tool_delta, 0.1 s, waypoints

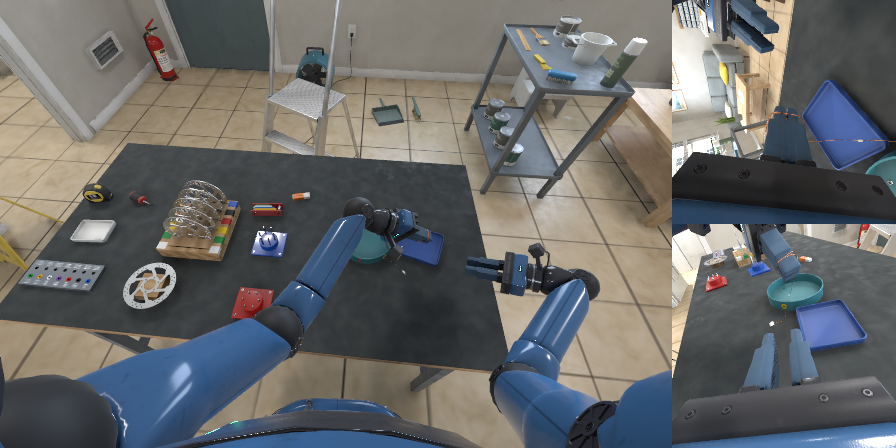R 356 697 374, -87 31 39, 41 0 91, 18. L 242 668 448, 85 53 6, -53 84 9, 2. Base. Camera 1611, 0 81 59, 100 0 0

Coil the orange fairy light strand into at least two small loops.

R500501501501499500500 L503507500500500536498 B500500500
